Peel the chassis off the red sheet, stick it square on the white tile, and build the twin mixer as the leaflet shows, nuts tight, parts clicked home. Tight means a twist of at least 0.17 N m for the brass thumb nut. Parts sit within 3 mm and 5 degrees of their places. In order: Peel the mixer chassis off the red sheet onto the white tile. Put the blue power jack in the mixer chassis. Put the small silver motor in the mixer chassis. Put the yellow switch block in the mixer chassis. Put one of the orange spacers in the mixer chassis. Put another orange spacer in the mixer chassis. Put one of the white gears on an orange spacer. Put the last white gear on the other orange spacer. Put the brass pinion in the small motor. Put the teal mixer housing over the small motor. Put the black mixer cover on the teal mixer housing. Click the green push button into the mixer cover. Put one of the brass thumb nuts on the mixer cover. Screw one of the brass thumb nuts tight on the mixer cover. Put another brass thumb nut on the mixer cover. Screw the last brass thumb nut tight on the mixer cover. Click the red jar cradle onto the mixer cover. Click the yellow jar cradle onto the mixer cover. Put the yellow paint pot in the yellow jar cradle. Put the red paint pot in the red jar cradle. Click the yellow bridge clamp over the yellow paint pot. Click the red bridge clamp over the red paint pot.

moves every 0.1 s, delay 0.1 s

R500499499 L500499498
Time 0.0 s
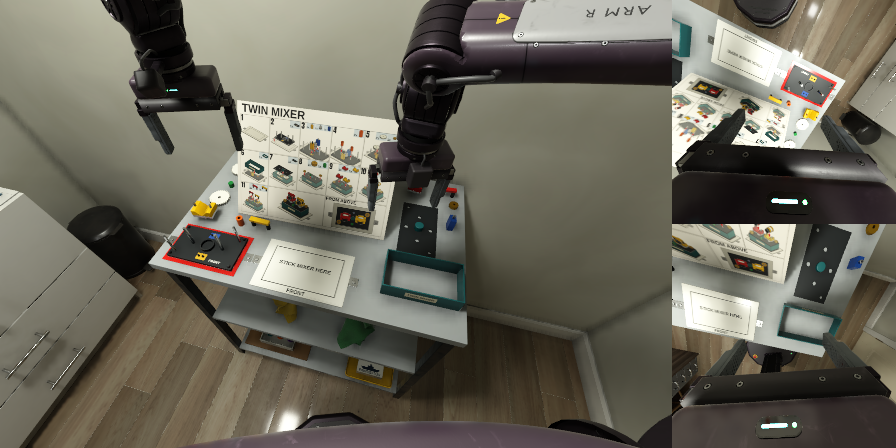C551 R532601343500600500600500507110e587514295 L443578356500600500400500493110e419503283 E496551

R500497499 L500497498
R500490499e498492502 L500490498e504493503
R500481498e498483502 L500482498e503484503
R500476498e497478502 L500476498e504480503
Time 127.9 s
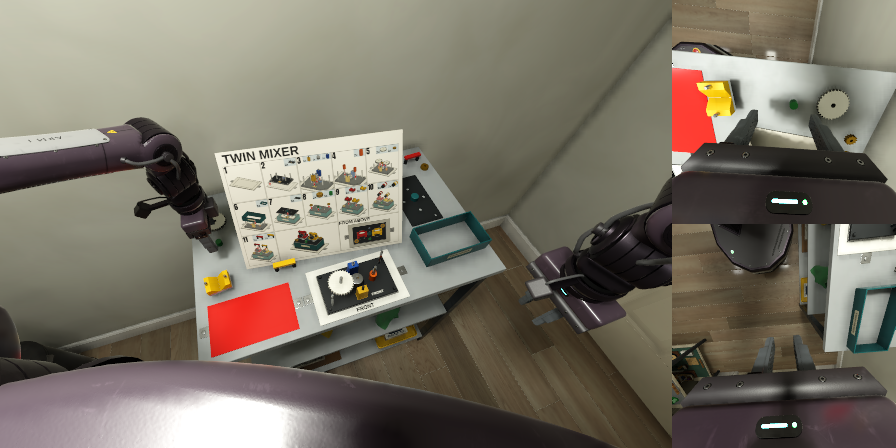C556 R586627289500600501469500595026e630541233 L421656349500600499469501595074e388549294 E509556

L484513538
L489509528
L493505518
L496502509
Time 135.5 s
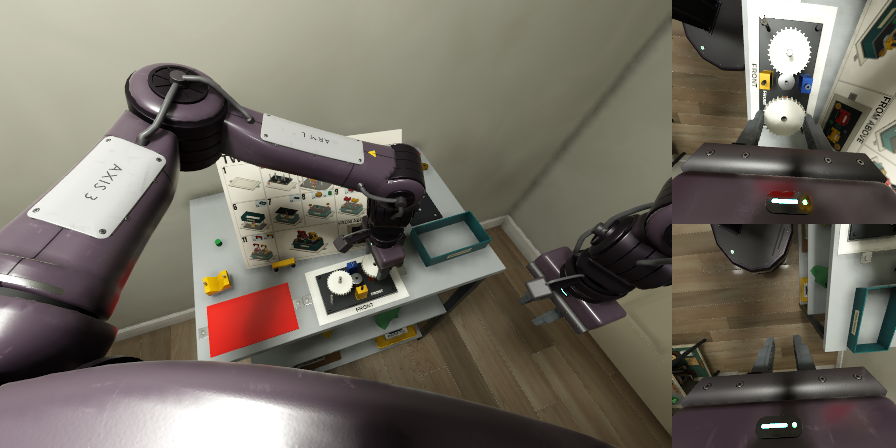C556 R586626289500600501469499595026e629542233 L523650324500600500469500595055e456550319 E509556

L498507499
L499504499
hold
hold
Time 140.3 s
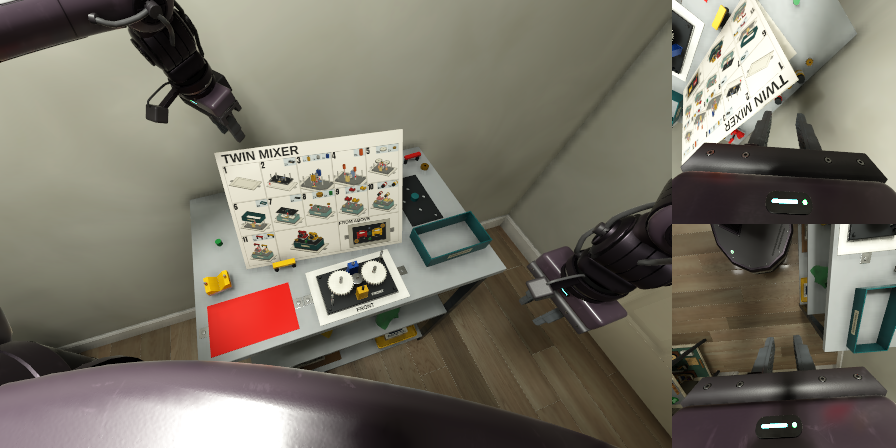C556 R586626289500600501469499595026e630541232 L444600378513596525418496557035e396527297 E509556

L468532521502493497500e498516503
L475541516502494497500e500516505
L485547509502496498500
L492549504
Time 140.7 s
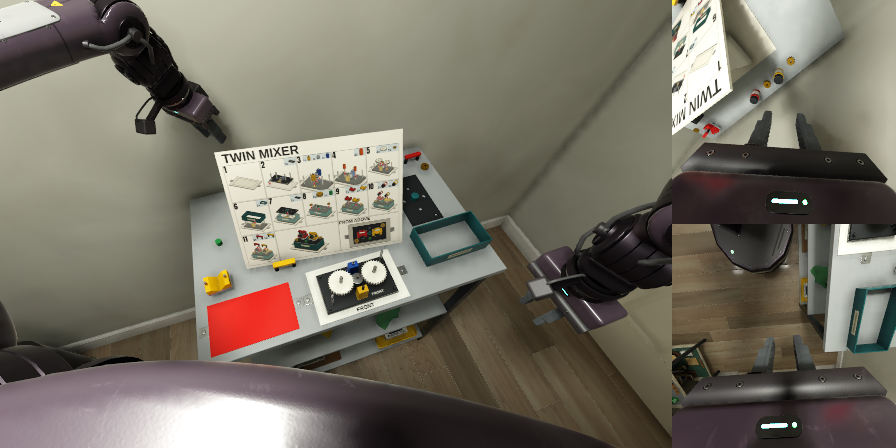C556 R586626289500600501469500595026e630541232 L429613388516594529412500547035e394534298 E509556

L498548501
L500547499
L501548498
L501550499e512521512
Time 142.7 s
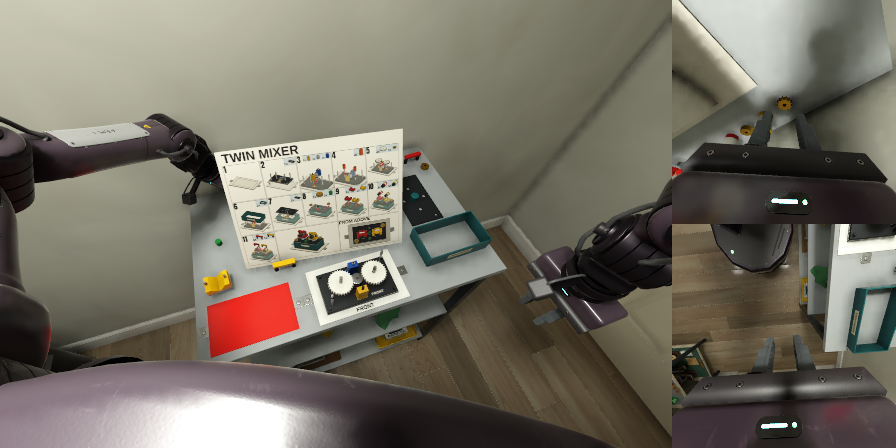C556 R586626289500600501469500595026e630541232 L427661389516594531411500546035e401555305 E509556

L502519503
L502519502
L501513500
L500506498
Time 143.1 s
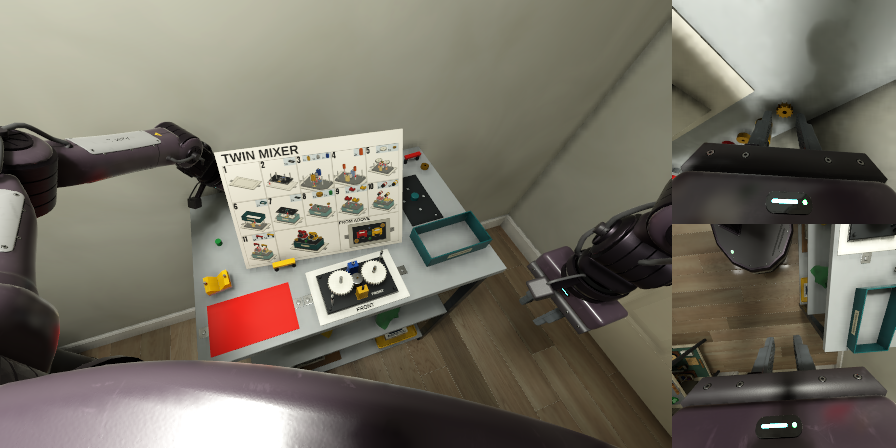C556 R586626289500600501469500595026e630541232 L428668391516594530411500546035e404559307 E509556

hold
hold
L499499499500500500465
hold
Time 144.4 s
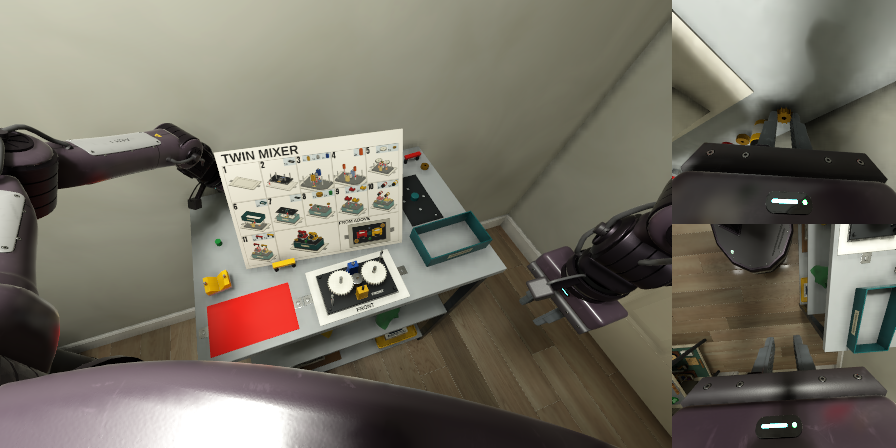C556 R586626289500600500469500595026e630541232 L428665390516594531411500546018e404559307 E509556

L500450498e490473495
L500446498e491474493
L501445498e492477493
L501447499e496477495
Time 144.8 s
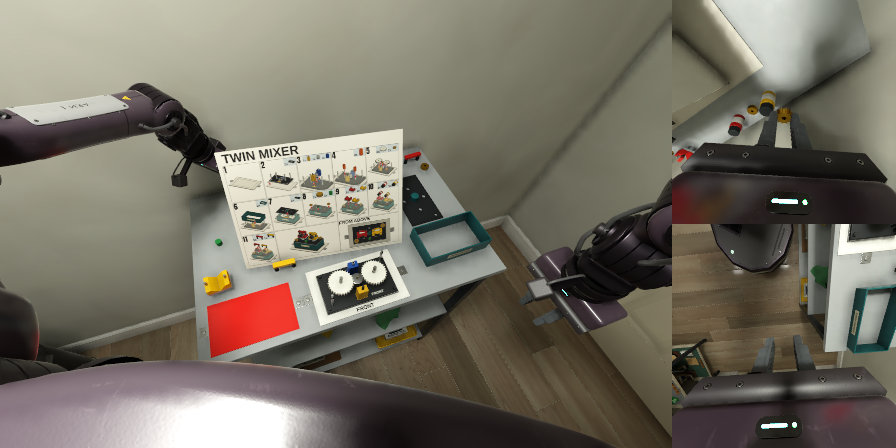C556 R586626289500600501469500595026e630541232 L428644390516594531411500546018e398548303 E509556

L501450499
L502449498
L506448494500501500500
L515452486499504500500
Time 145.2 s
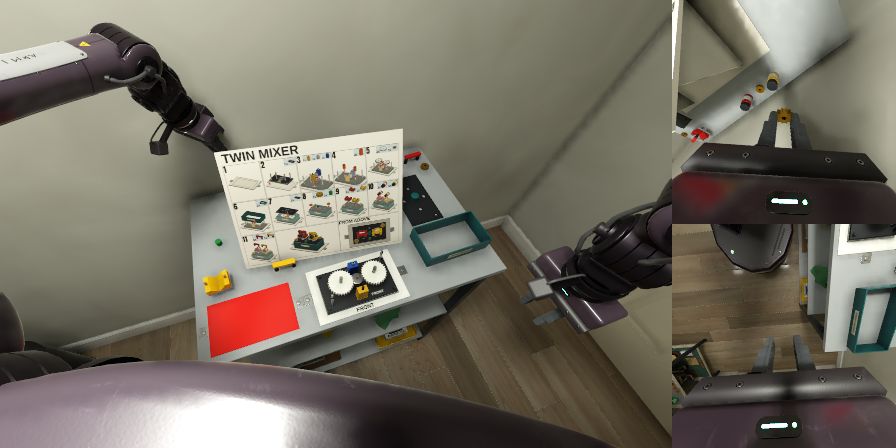C556 R586626289500600501469500595026e630541232 L429621390516594531411500546018e394538299 E509556

L524457479499506501500
L531462474499508501500
L534467472499509501500e501485496
L538480469499510500500e502488498
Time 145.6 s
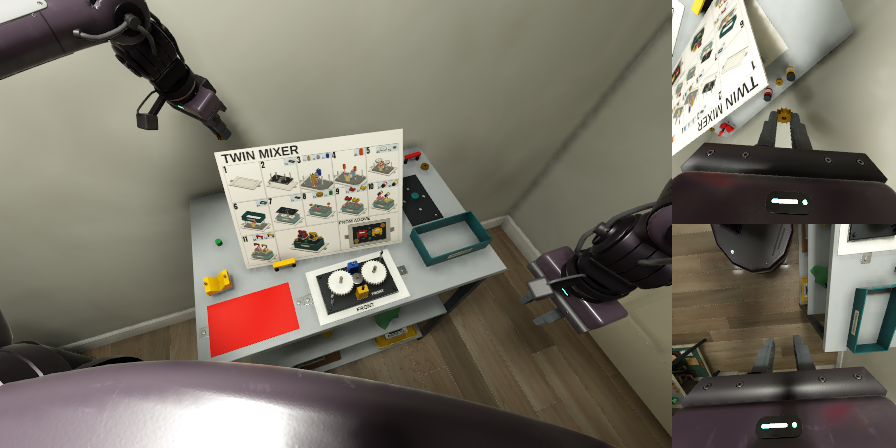C556 R586626289500600501469500595026e630541233 L440602381518594528417499555018e392532296 E509556

L542493466499511500500e502494500
L543502465499511500500e503497502
L542507465499511500500
L539517467499511500500
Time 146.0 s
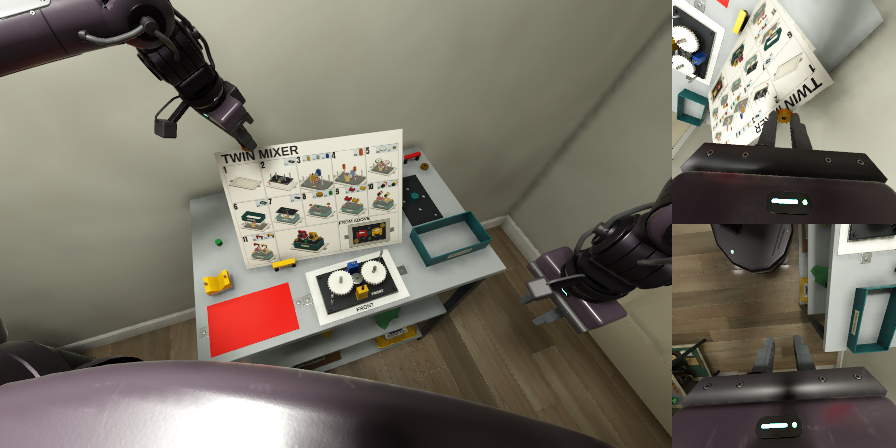C556 R586626289500600501469500595026e630541233 L458600366521595524426499568018e392528295 E509556

L537527469500510500500
L535531471500509499500
L534531471500509499500
L534531471500509499500e515507515
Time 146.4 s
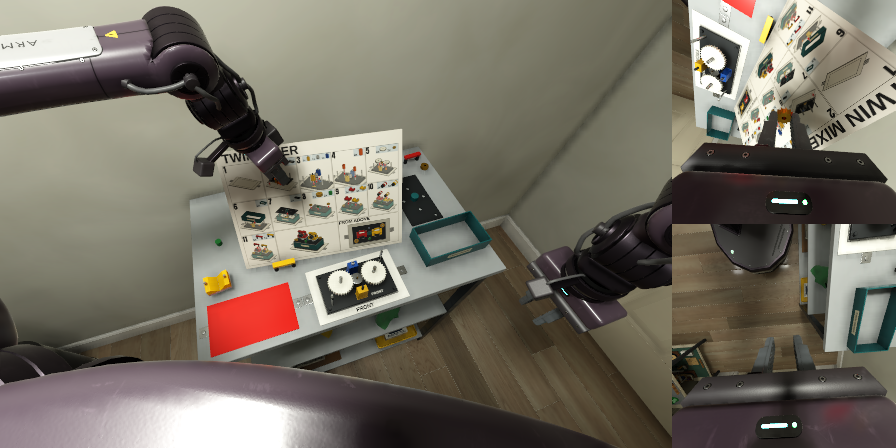C556 R586626289500600501469500595026e630541233 L474612353524595520437500578018e395531298 E509556

L534531471500509499500e519508517
L534531471500509500500e520509518
L534532471500509500500e523511519
L533532471500509499500e524513518
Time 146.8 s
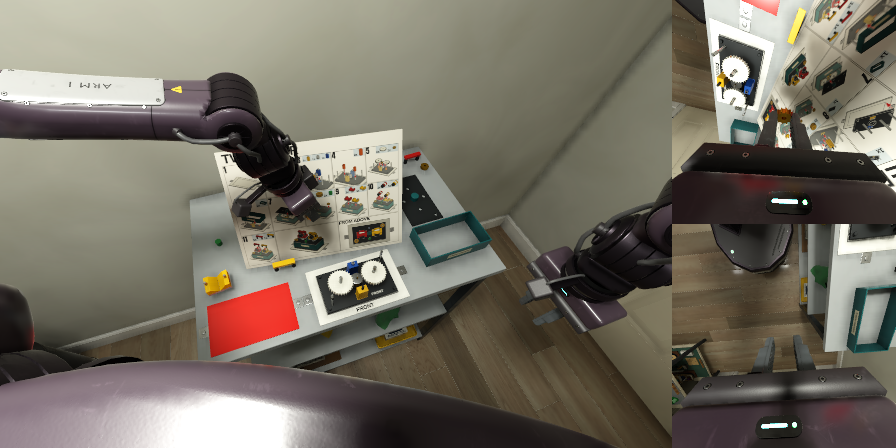C556 R586626289500600501469499595026e630541233 L489626340527595516449500586018e402535305 E509556

L533532471500509499500e528515518
L534531471501509499500
L533531472501509499500
L529530475501508499500
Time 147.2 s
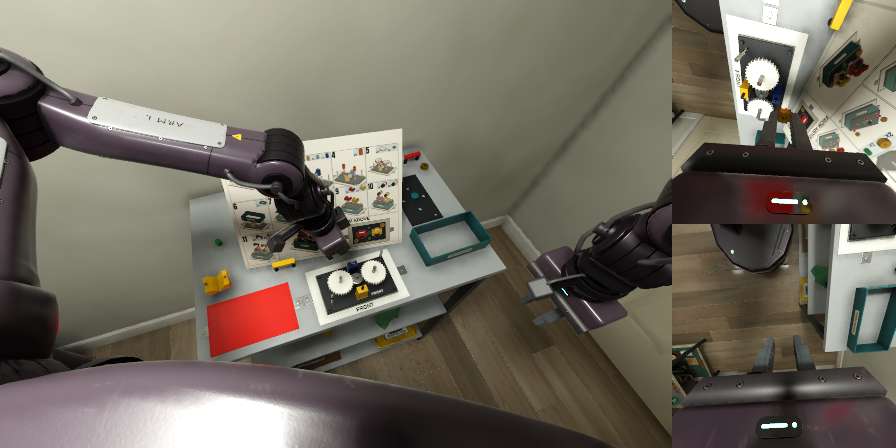C556 R586626289500600501469500595026e630541233 L505641328530594513461500592018e415541313 E509556

L523529480500507499500
L513525487500504499500e517515506
L504519494
L499509498
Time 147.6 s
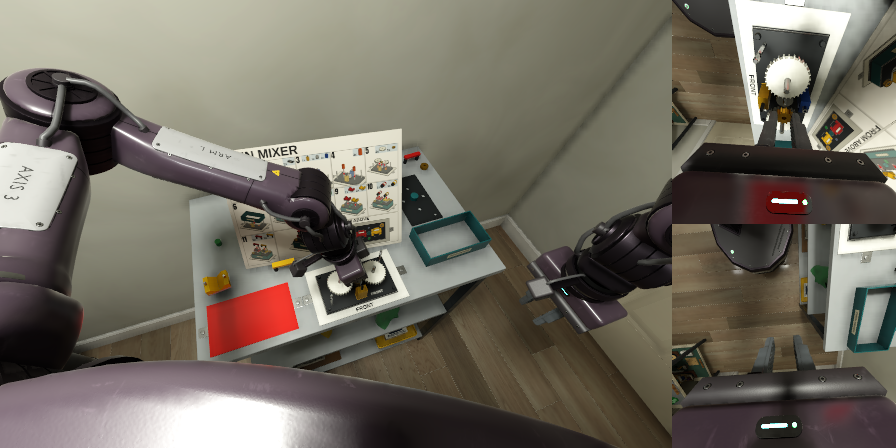C556 R586626289500600501469499595026e629541233 L513653320532594510469500595018e425550317 E509556

L498502499
hold
hold
hold
hold
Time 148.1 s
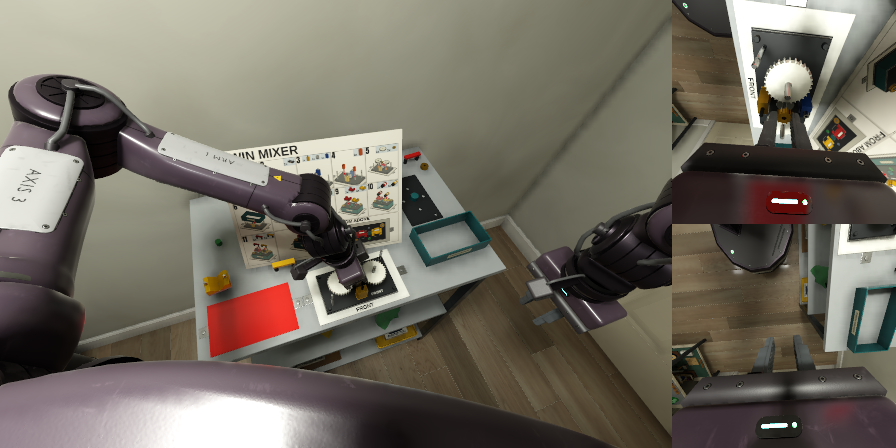C556 R586626289500600501469499595026e630541233 L513655320532594511469500595018e426551318 E509556

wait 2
L498500500
hold
L499499499
hold
L499500499
L499503499
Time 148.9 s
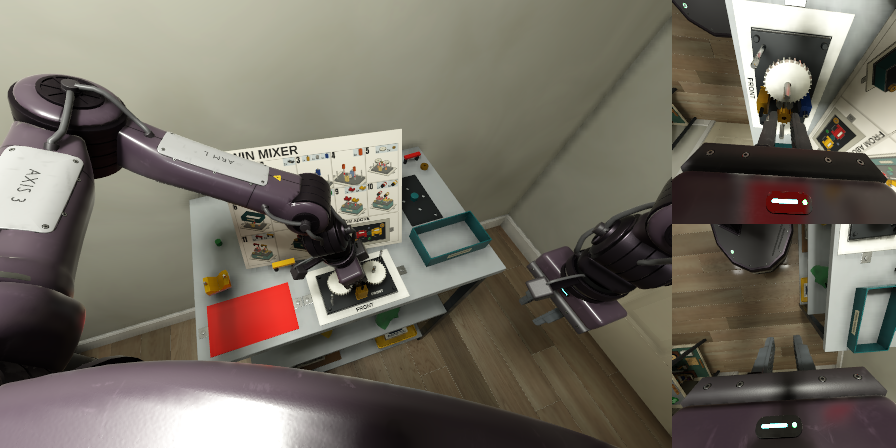C556 R586626289500600501469499595026e630541233 L513655321532594511469500595018e426551318 E509556

L499505500
L499506500
L499505499
hold
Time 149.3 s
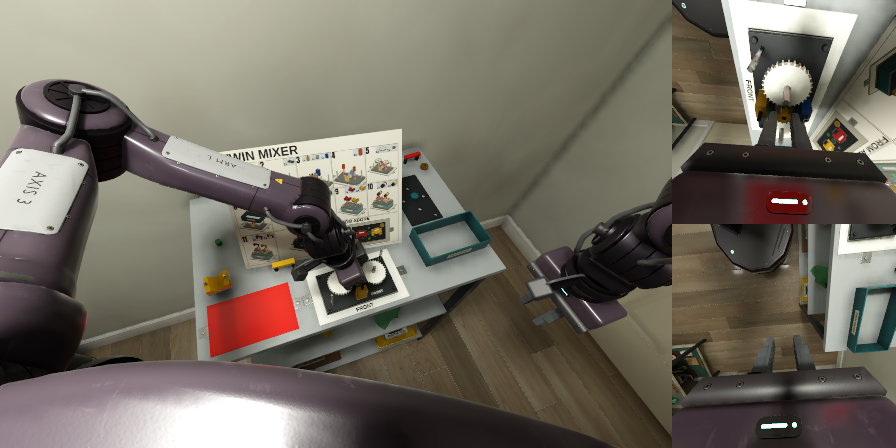C556 R586626289500600501469499595026e630541233 L513657321532594511469500595018e426553318 E509556

L499500499
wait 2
L499502499
L499505499
L498506499
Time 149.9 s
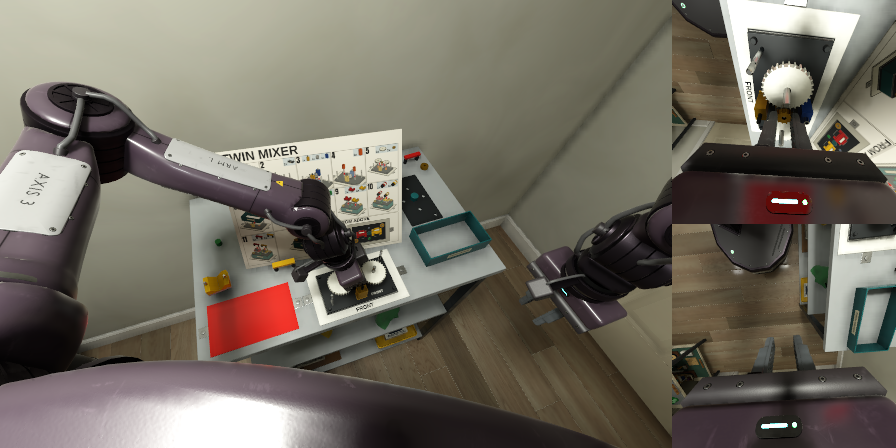C556 R586626289500600501469499595026e630541233 L513658321532594511469500595018e426553318 E509556

L498504500
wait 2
L499500499
hold
L499500499500501500510
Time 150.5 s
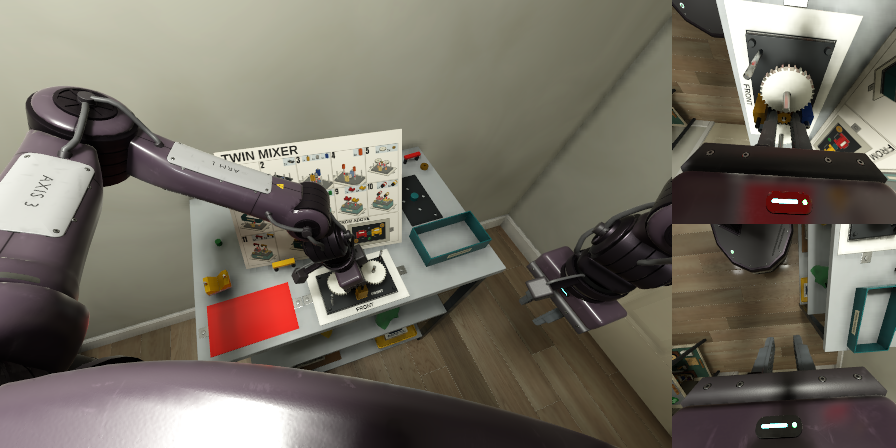C555 R586626289500600501469499595026e630541233 L513660321532594511469500595018e427555318 E509556

L499500499500501500506
hold
hold
hold
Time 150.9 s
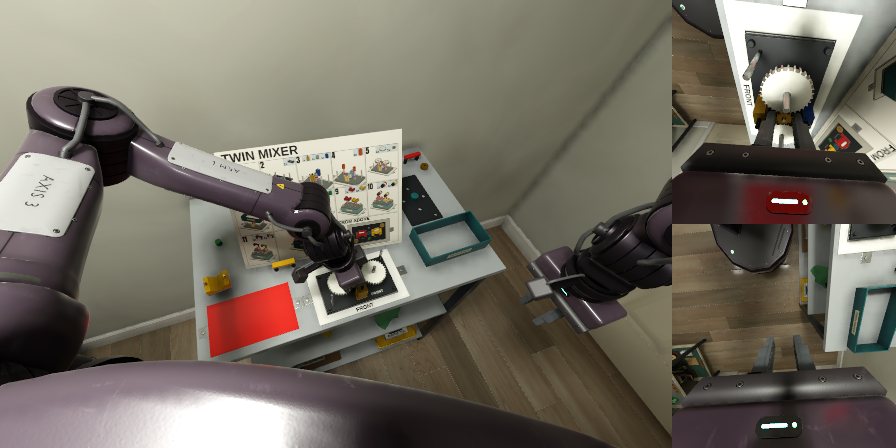C556 R586626289500600501469499595026e630541233 L513660321532594510470500595024e427555318 E509556

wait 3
L499487499
L496474499e493483500
L484469498500500501500e485478497
L470470496499500504500e478478493
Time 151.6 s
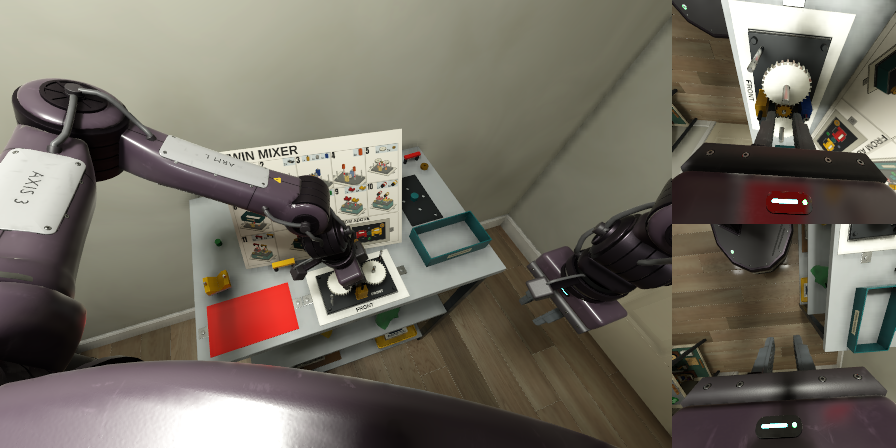C556 R586626289500600501469500595026e630541233 L513654321532594510470500595024e425551317 E509556

L459475495498499505500e472480489
L452482495498500506500e467483485
L449485495498500506500e467485482
L449485495498500506500
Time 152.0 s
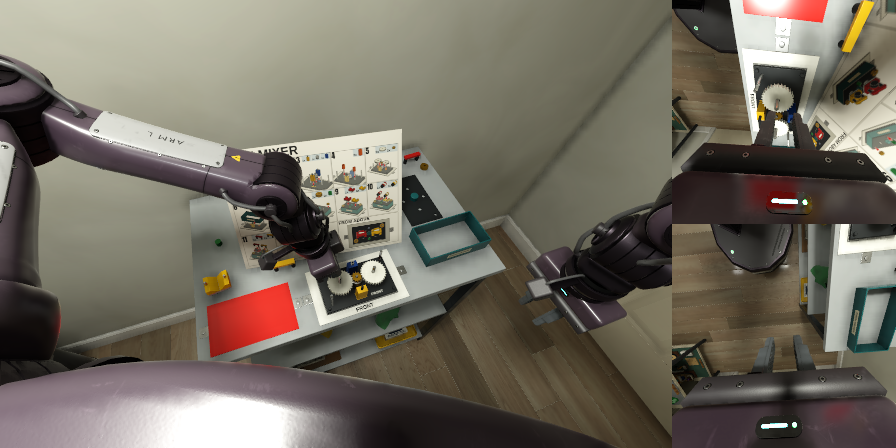C555 R586626289500600501469499595026e630541233 L496644319526596509469500595024e412542312 E509556

L449485494498500507500
L449485494497500507500
L449485494497500507500
L449485494498500507500
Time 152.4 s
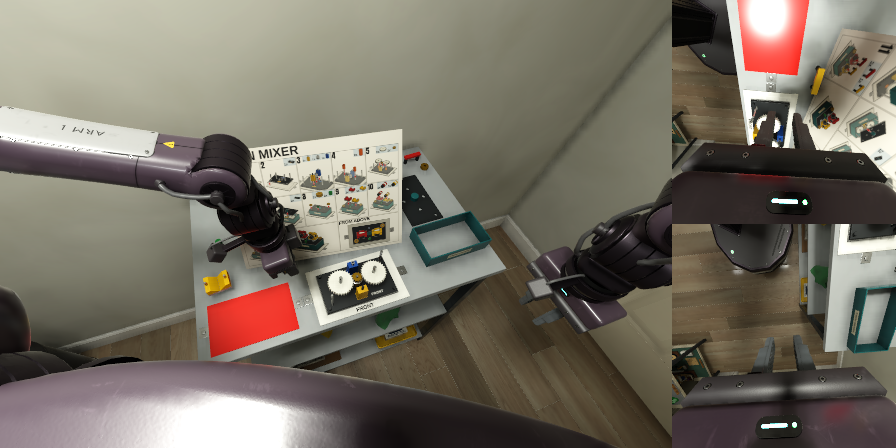C556 R586626289500600501469499595026e630541233 L474637317516599505469500595024e396538302 E509556

L449485495498500507500e472505469
L450485495498500507500e475507469
L454486496498500506500e480505471
L461488495498500505500
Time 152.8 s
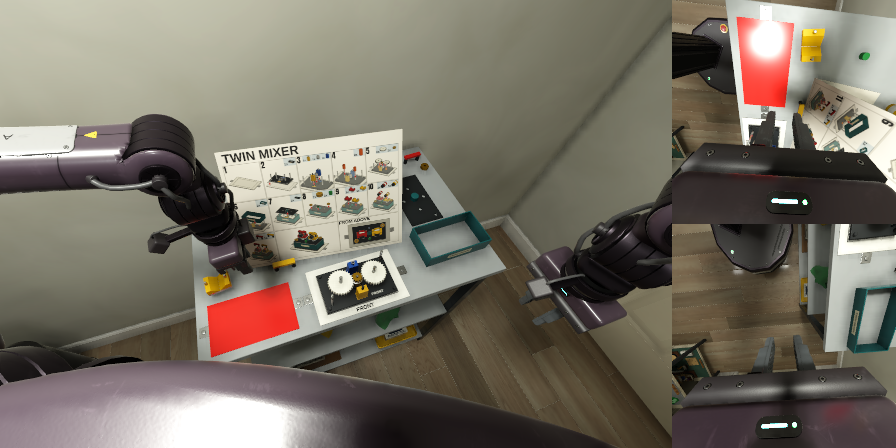C555 R586626289500600501469499595026e630541233 L452631316507600502469500595024e383539287 E509556

L471492497499500504500
L480494498499500504500
L489496499
hold
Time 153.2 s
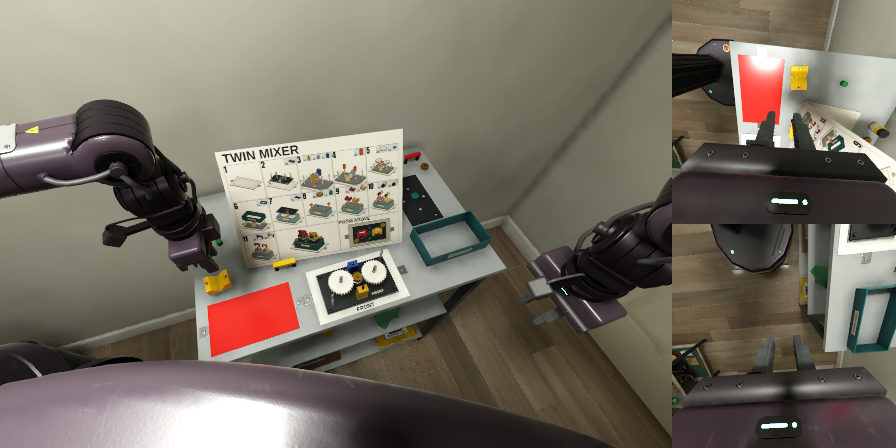C555 R586626290500600501469500595026e630541233 L439626314501600500469500595024e378541278 E509556

hold
hold
hold
hold
L500500498
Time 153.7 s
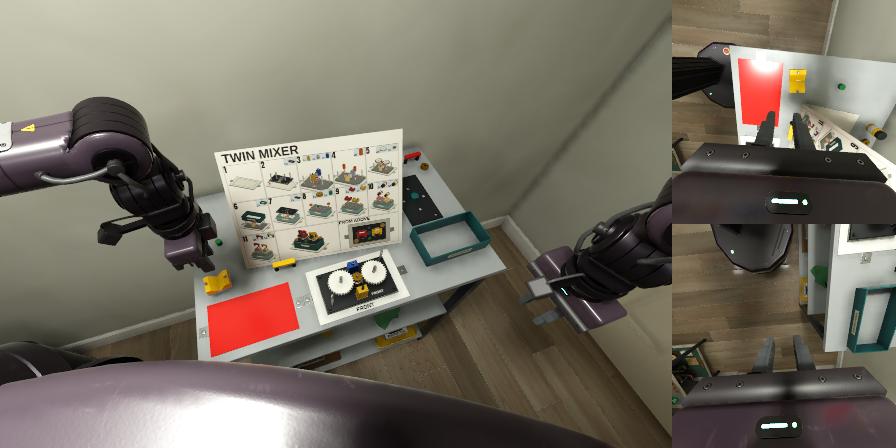C555 R586626289500600501469500595026e630541233 L438626314500600500469500595024e377541277 E509556

hold
L500500499
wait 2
B500499501
B501496508
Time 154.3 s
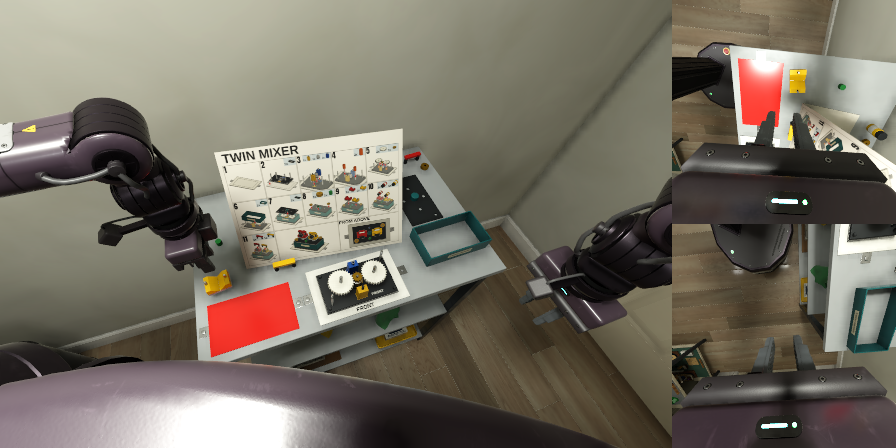C555 R586626289500600501469500595026e630541233 L438626314500600500469500595024e377541277 E509556

B503488522
B506480537
B508473550
B510467560
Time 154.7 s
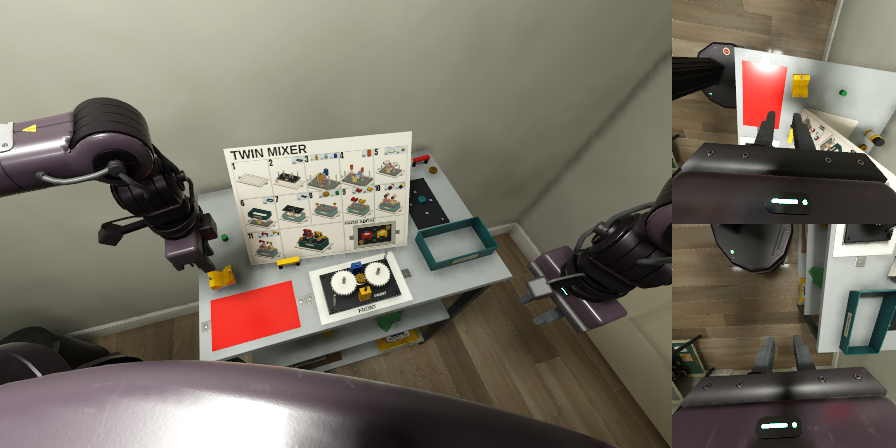C555 R587626290501600501469499595026e632541233 L439627315500600500469500595024e379541278 E509556

B511463567
B512463569
B512464569
B511466564
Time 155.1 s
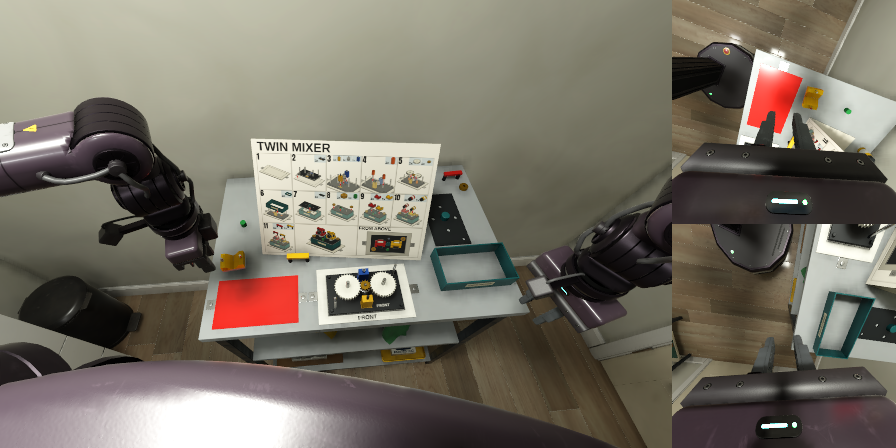C555 R586626290500600501469499595026e630541234 L438626315500600500469500595024e377541278 E509556

B509470557
B507476546
B505483532
B502491517
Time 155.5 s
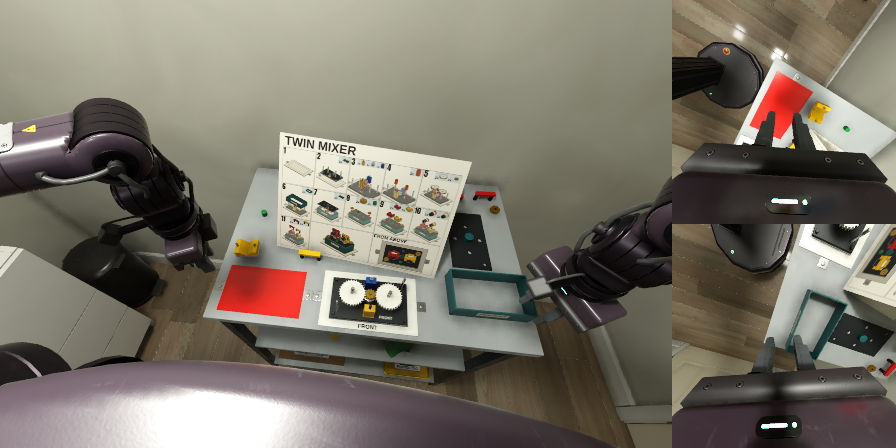C556 R586626289500600500469500595026e629541233 L438626314500600500469500595024e377541277 E509556

hold
hold
hold
hold
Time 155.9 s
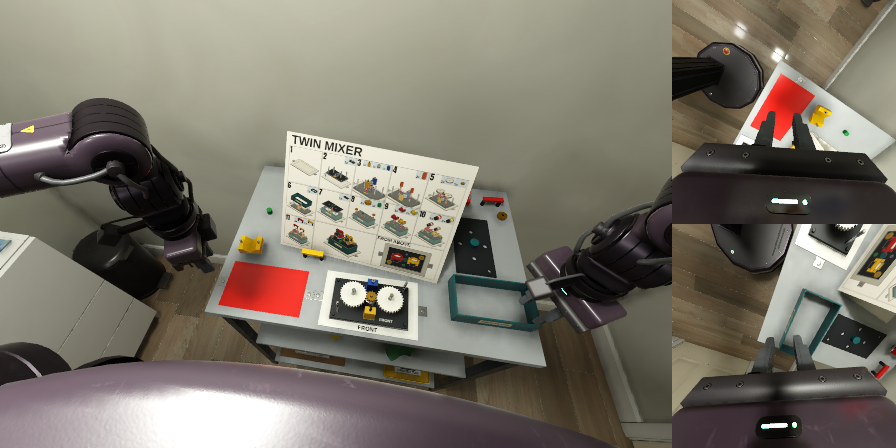C555 R586626289500600501469500595026e630541233 L438626314500600500469500595024e377541277 E509556

hold
hold
hold
hold
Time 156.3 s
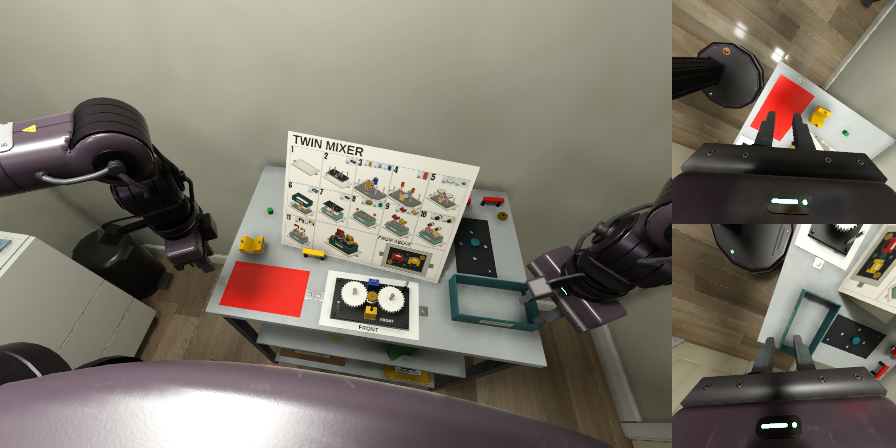C555 R586626289500600501469500595026e630541233 L438626314500600500469500595024e377541277 E509556

hold
hold
R502509504500504500540
R504520511500509500540
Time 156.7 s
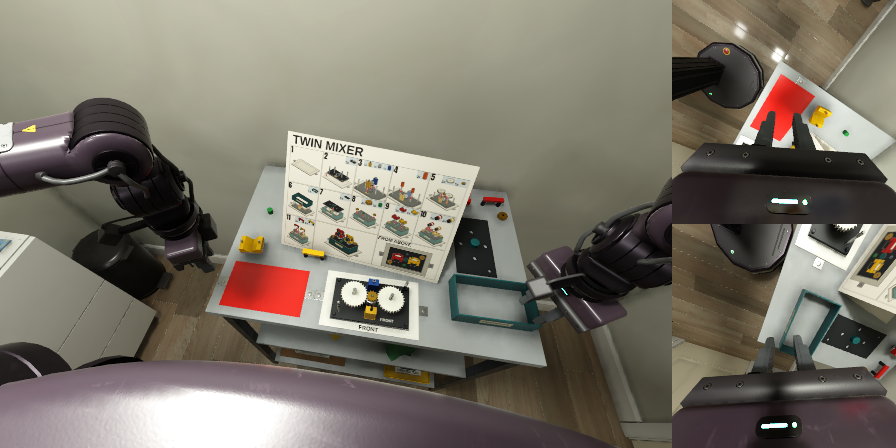C555 R586627290500600501470499595026e630541233 L438626314500600500469500595024e377541278 E509556

R506529516500512500540
R507534519500515500540
R507536520500516500540
R506536520501516500540e495514524
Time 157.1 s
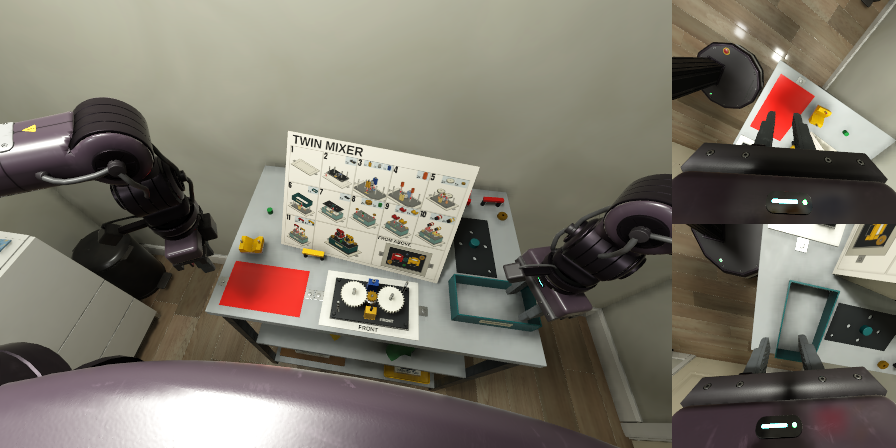C555 R589640298500600500490500599048e629542241 L438626314500600500469500595024e377541277 E509556

R506533518501515500540e496518519
R505528515500513500540
R504520511501509500500
R502513507501506500500
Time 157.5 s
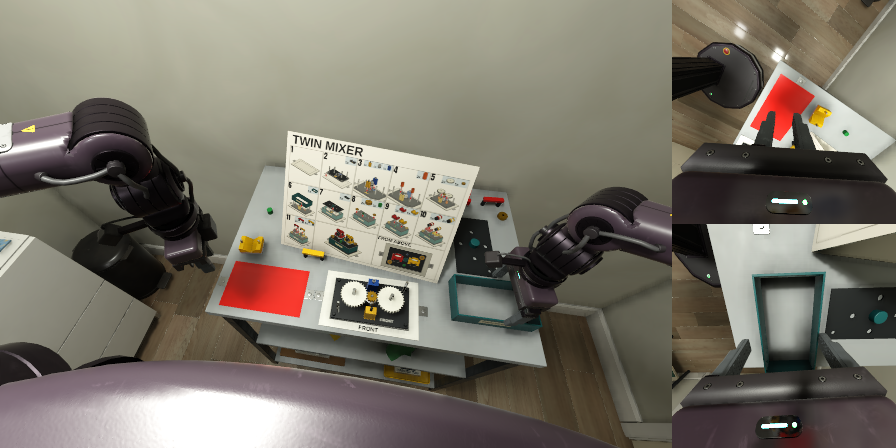C556 R591654305500600500511500599105e626548251 L438626314500600500469500595024e377541277 E509556

R501506503
R500501501500501500500
R500499499
hold
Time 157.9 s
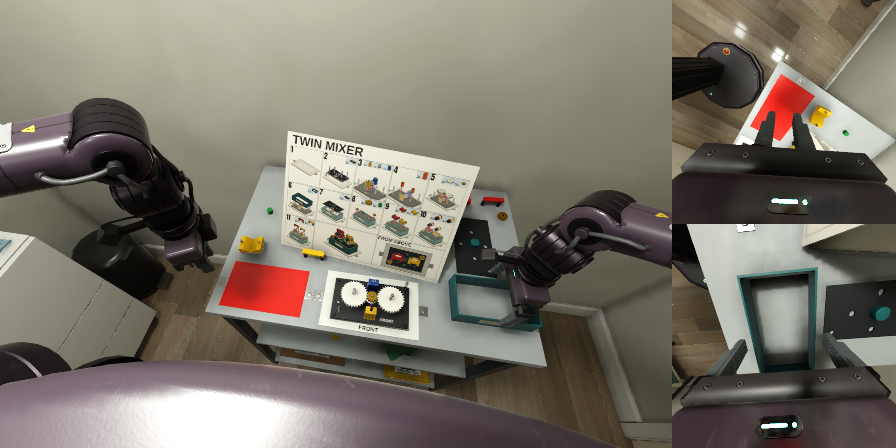C556 R592657307500600500515500599109e626549253 L438626314500600500469500595024e377541277 E509556

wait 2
R502506498
R504513497
R504515498
R502514499
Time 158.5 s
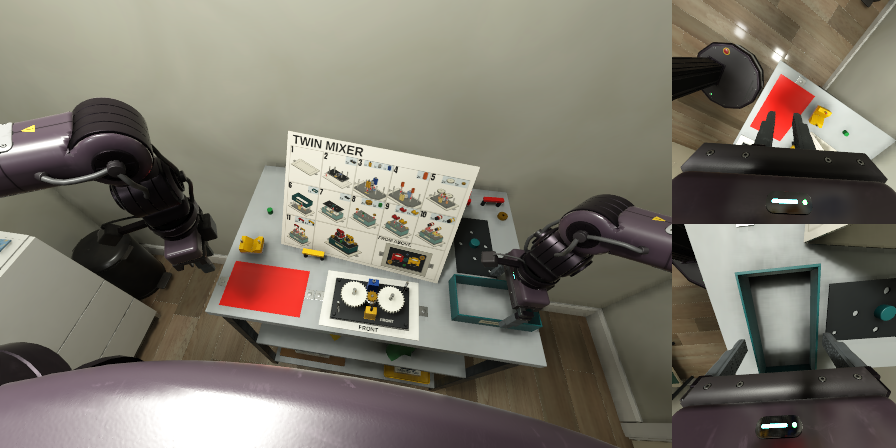C556 R593660307500600500515500599109e626550253 L438626314500600500469500595024e377541277 E509556

R500512499
R500508499
hold
R500500499
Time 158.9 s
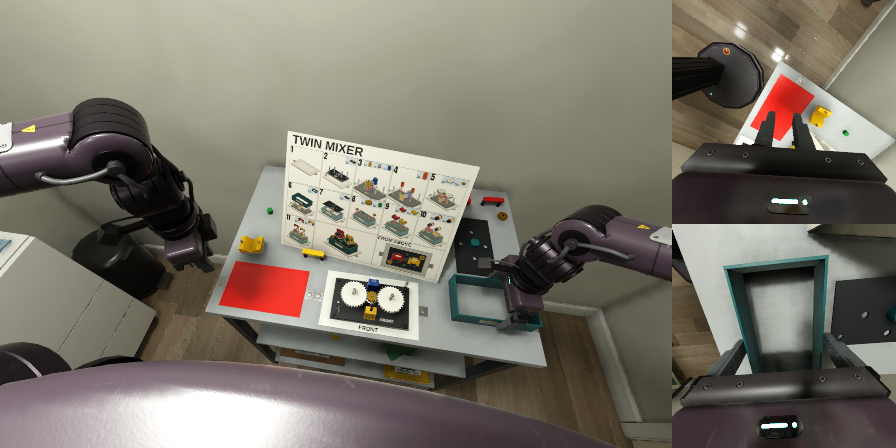C556 R593665307500600500515500599109e625552255 L438626314500600500469500595024e377541277 E509556

R500499499501500500496
hold
hold
hold
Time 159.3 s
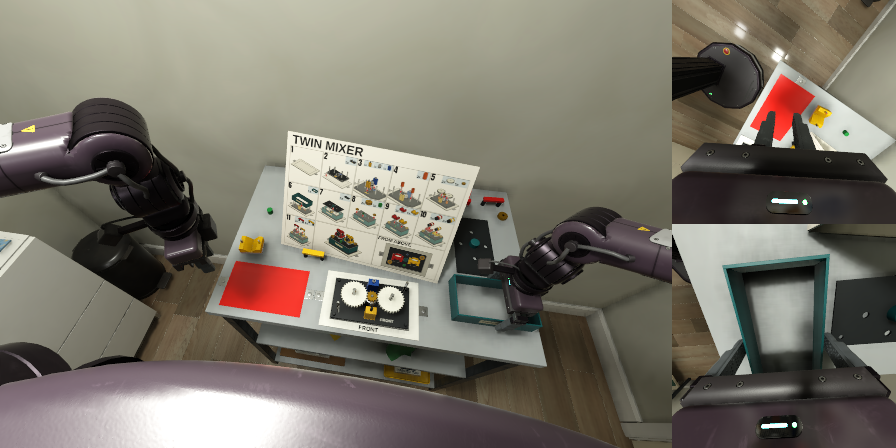C556 R594665307500600501515499599109e625552255 L438626314500600500469500595024e377541277 E509556

hold
R499500499500500500496
hold
R500499499500500500496
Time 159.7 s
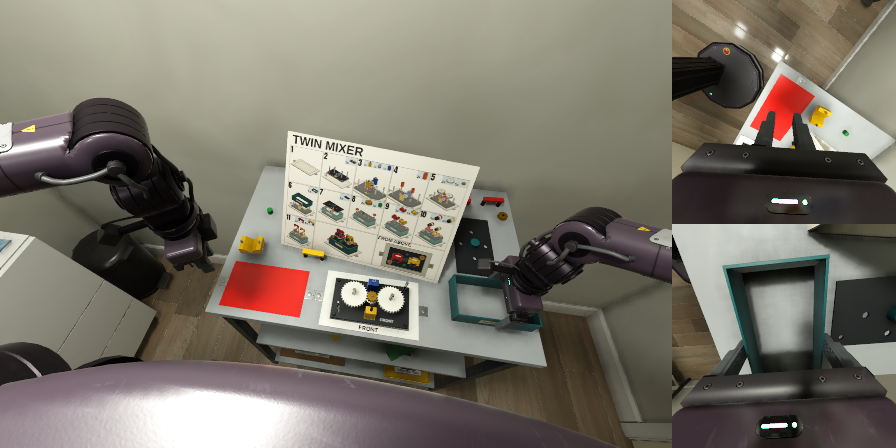C556 R593665307500600501515499599101e625552255 L438626314500600500469500595024e377541277 E509556

hold
R500499499500500500496
hold
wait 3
R499486499
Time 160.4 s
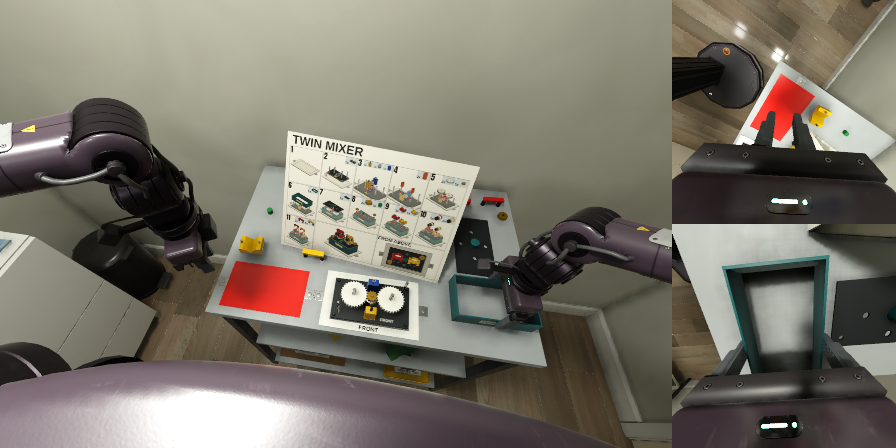C556 R593666306500600500515500599099e625552255 L438626314500600500469500595024e377541277 E509556

R496472499
R485464499
R472463499e496487508
R462468500e492487518
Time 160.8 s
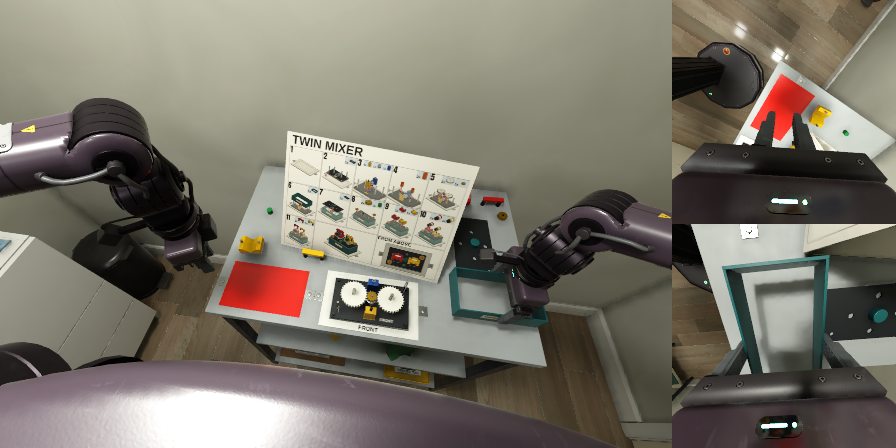C555 R589654307500600501515499599099e626549252 L438626314500600500469500595024e377541277 E509556

R455475501
R451481500
R450485500
R449491499
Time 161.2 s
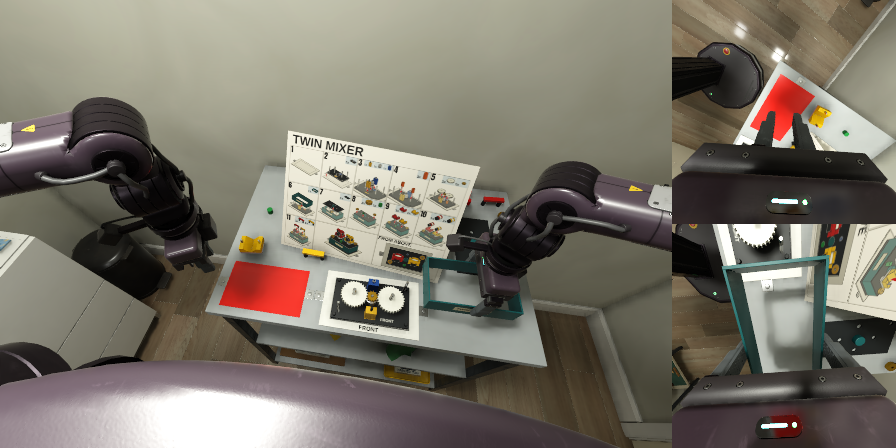C556 R569643307500600501515499599099e622545262 L438626314500600500469500595024e377541277 E509556

R448495499e470499539
R448497500e466498539
R448497501
R448497500
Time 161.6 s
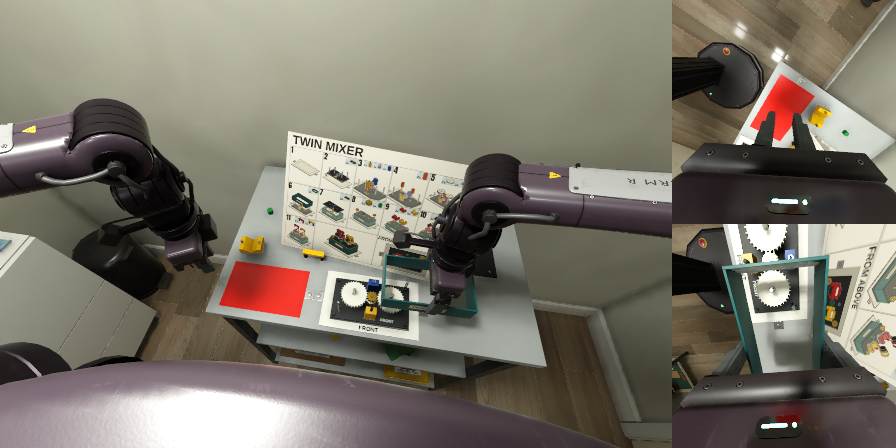C556 R546642308500600500515500599099e610545278 L438627314500600500469500595024e377542277 E509556

R449499499e457497531
R453506500e457496527
R461515500e461505521
R478527499e476517513
